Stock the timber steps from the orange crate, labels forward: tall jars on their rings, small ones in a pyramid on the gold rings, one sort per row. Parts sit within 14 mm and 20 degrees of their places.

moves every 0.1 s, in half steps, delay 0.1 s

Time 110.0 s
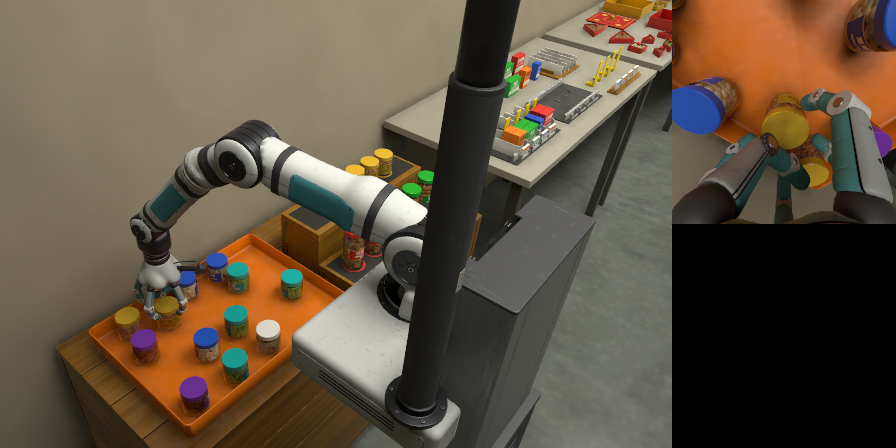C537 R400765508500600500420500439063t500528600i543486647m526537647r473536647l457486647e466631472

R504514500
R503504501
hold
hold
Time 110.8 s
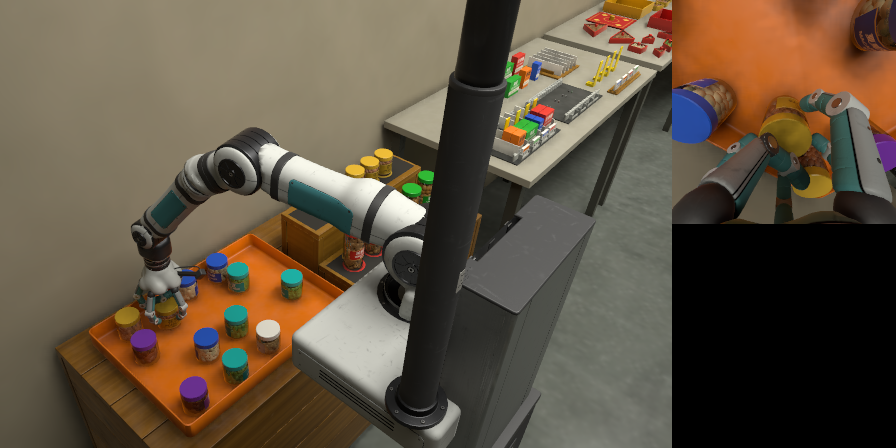C537 R400768508500600500420500439058t500528600i539487647m524533647r475533647l461487647e465635472

Ri492503499l508503499
Ri489504498m497496499r503497499l509503498
Ri487505497m496495498r504496499l514504496
Ri486506496m495494497r505494498l515504495
Ri485507495m495493497r506492498l517504495
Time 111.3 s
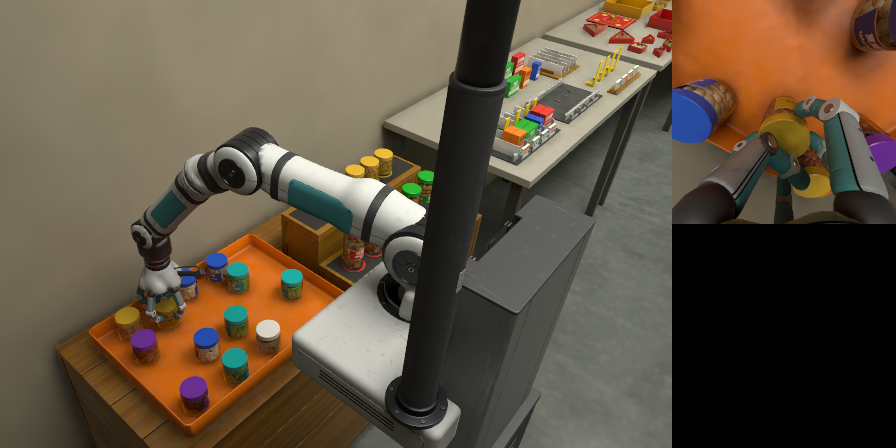C537 R400768508500600500420500439051t500528600i533489648m521529647r478530647l466489648e465635472

Ri483507493m494492496r507491497l518504493
Rm494491496r508490496
hold
hold
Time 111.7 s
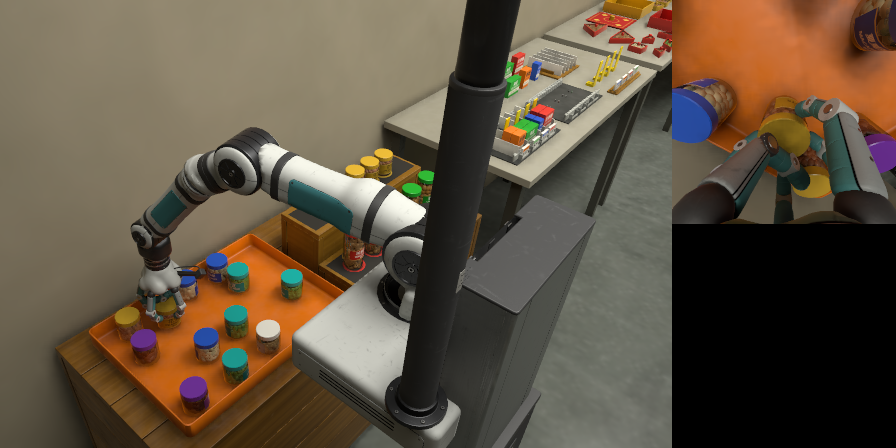C537 R400768508500600500420500439050t500528600i533489648m521528647r479528647l467488648e465635472

R504474500
R505444502
R513412511
R529394523500498500500
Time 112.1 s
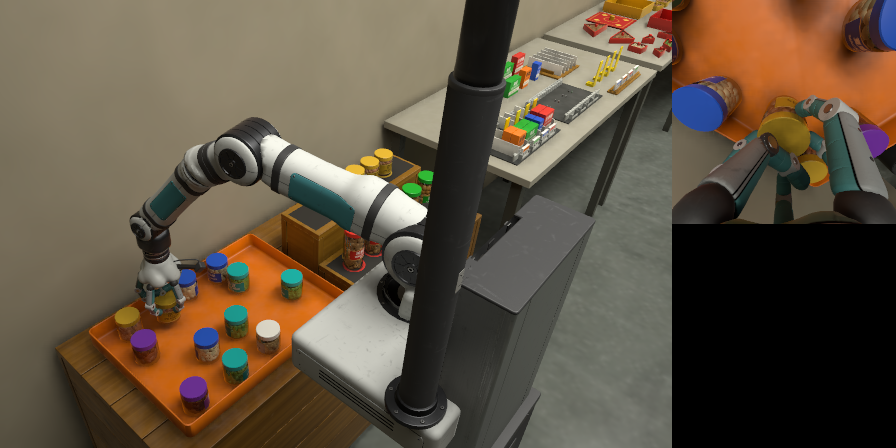C537 R401760508500600500420500439049t500528600i534489648m521528646r479528647l467488648e466629472

R546392541500496500500
R561406555500496500500
R573422564499496498500
R581432569499496498500
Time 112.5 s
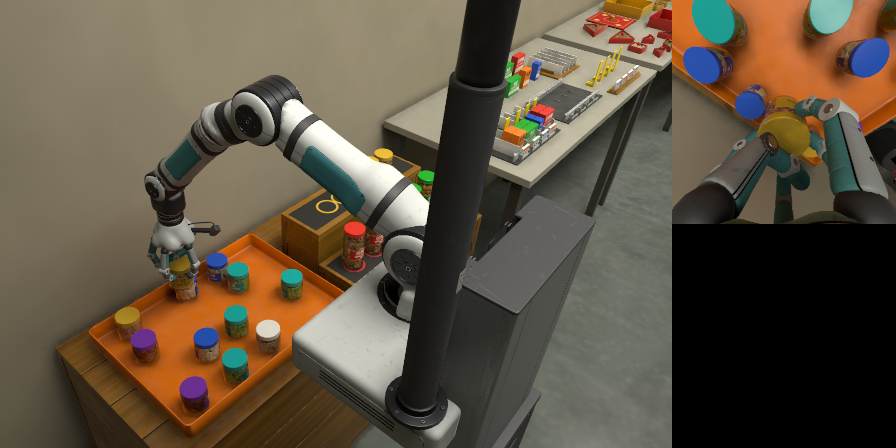C537 R411738518500600500422500437049t500528600i534489648m521528646r479528647l467488648e475610474

R585442574
R587450577500496500500
R590458578
R591464580500496500500
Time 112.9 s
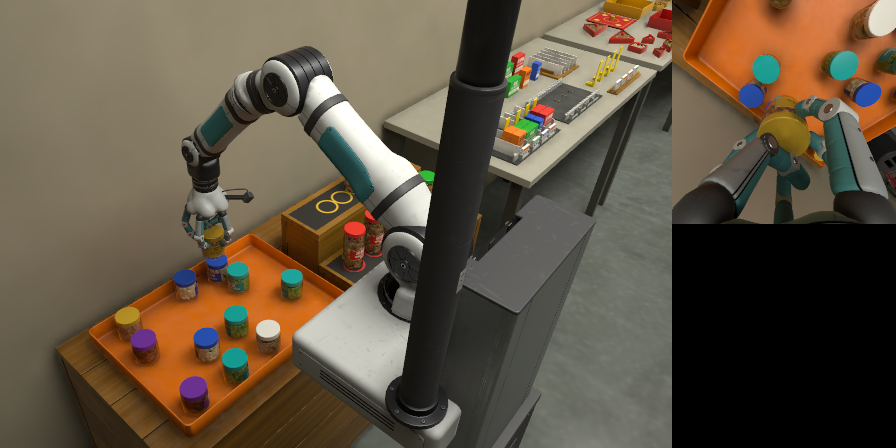C537 R430727534500600500424500435049t500528600i534489648m521528646r479528647l467488648e487599480

R594468580502496499500
R594472580501496497500
R592476581500496500500
R593480583500496500500
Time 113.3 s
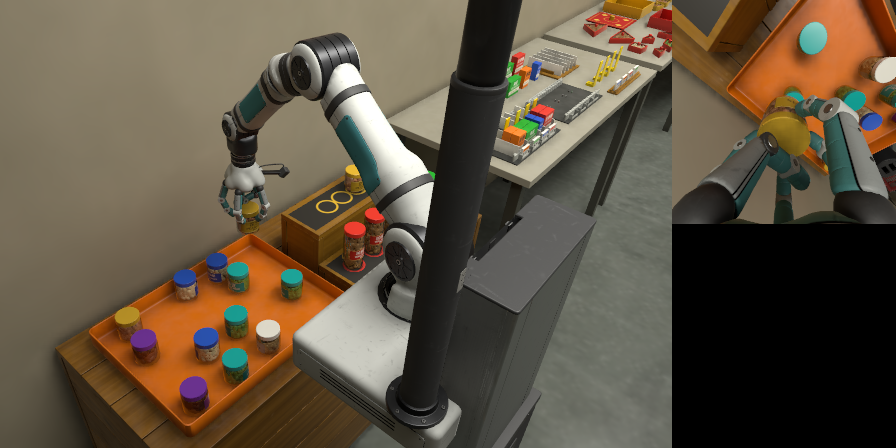C537 R450720552500600500426500433049t500528600i534489648m521528646r479528647l467488648e498595487

R595482582502496499500
R594484580502496499500
R594486580500496500500
R595490582500496500500
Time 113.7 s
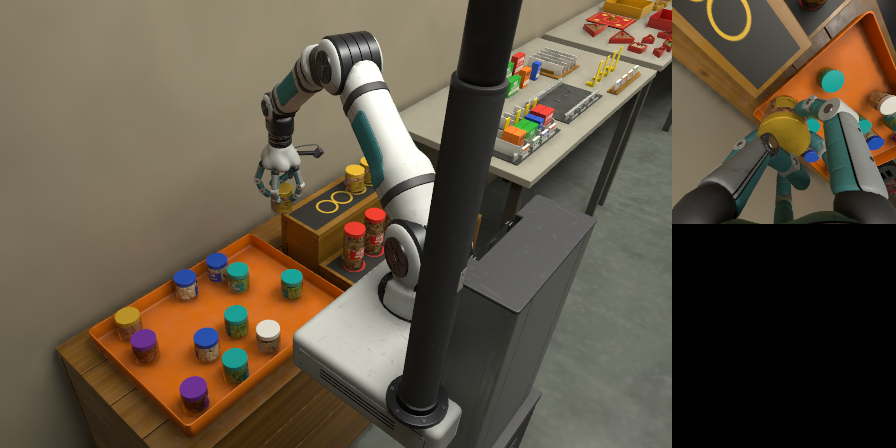C537 R471717571500600500428500430049t500528600i534489648m521528646r479528647l467488648e508596494

R595494582
R594496580502496499500
R593498579
R590502578502498499500
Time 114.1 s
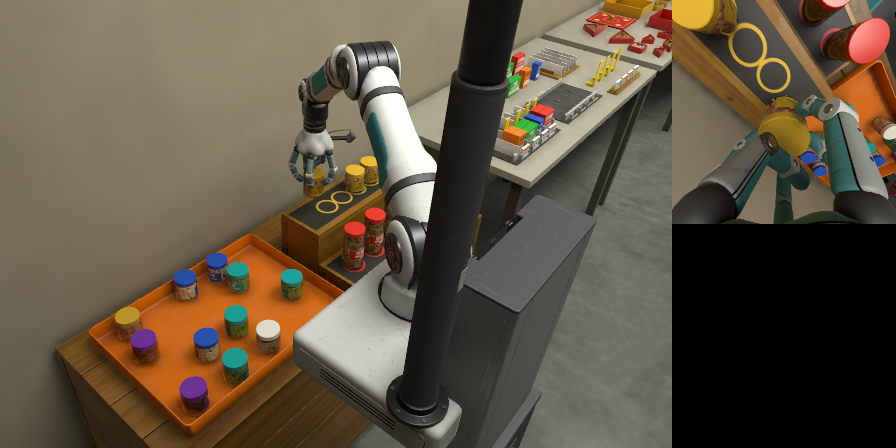C537 R492716590499600500430499428049t500528600i534489648m521528646r479528647l467488648e518603503

R577508567502498499500
R561512551502498499500
R537522529502498499500
R516530512
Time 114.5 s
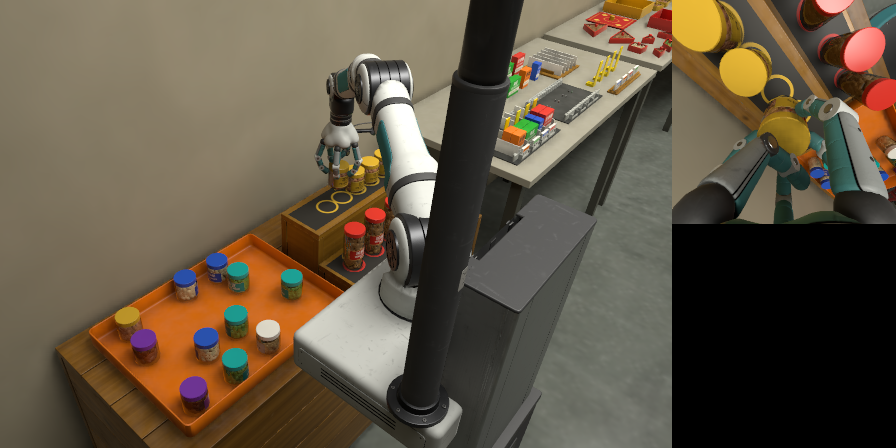C537 R508719604500600500431500427049t500528600i534489648m521528646r479528647l467488648e526614511

R504534502
R501534497
R501520497
hold
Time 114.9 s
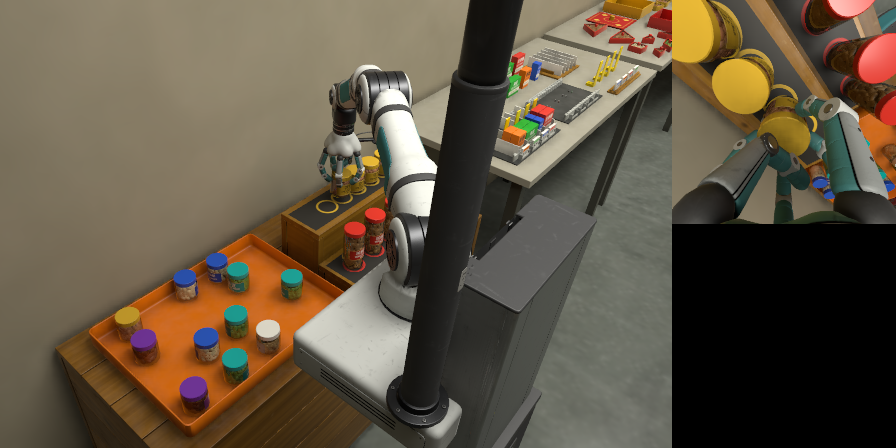C537 R509727604500600500432500427049t500528600i534489648m521528646r479528647l467488648e526621513

hold
R500496496500498500500
hold
hold
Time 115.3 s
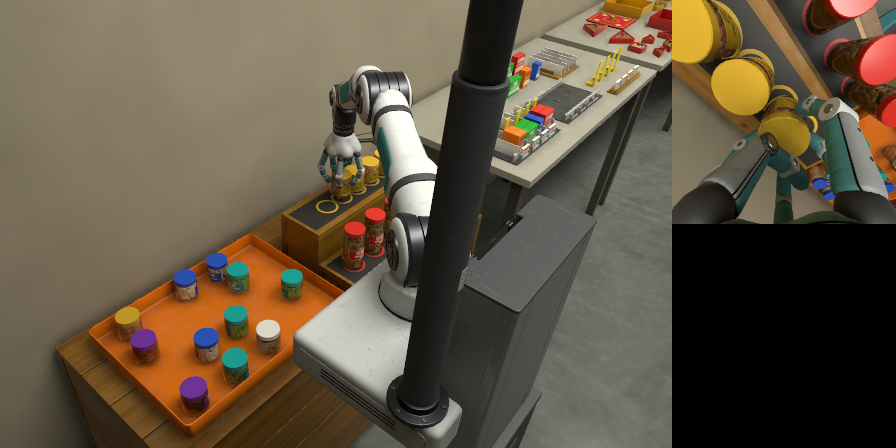C537 R509727604500600500432500426049t500528600i534489648m521528646r479528647l467488648e526621513

hold
hold
R498496497
R497496495
